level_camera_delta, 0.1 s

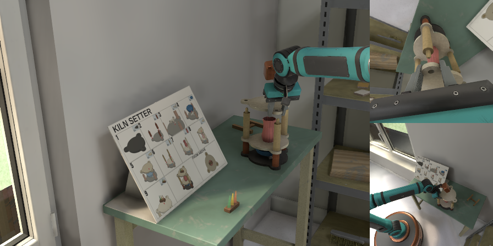R 296 583 1531, -7 90 43, -99 0 -16, 36. Camera 789, -1 37 93, 100 3 0

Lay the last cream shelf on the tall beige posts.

R502505487500500500464
